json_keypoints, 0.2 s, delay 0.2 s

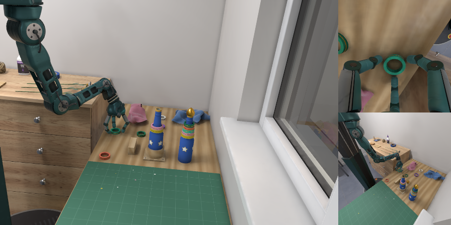R 483 69 19, 0 0 -100, -70 71 0, 66, tips 0 -41 152, 35 20 152, -36 21 152. Base. Camera -141 -1241 759, 54 74 -40, 82 -56 9
{"arm": {"points": [483.5, 69.2, 139.0, 513.5, 38.8, 19.0, 453.3, 99.7, 19.0], "thumb": [0.0, -41.2, 152.4], "index": [35.4, 20.5, 151.9], "middle": [-35.6, 20.6, 152.2]}, "base": [0.0, 0.0, 0.000]}

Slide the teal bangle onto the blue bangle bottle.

{"arm": {"points": [483.1, 69.1, 133.8, 512.8, 39.9, 13.9, 454.5, 98.5, 13.7], "thumb": [0.0, -38.2, 152.4], "index": [34.4, 19.4, 152.9], "middle": [-33.6, 19.6, 153.1]}, "base": [0.3, 0.0, 0.000]}
